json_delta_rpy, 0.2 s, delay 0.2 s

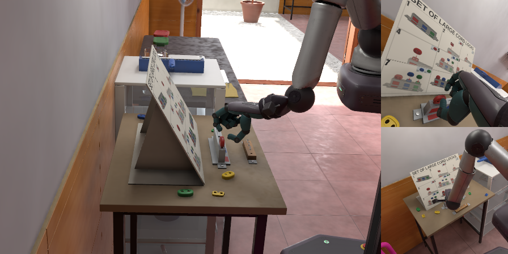R 474 289 856, 43 -1 -90, 84 -35 40, 11, tips 17 29 106, 17 65 107, 7 44 74, -10 40 66, -21 39 59. Base. Camera 359 1542 1373, 15 -92 -37, -98 -18 4

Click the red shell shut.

{"arm": {"position": {"x": 0.5, "y": -1.1, "z": 0.1}, "rotation": {"roll": -6.1, "pitch": 3.8, "yaw": 3.5}}}
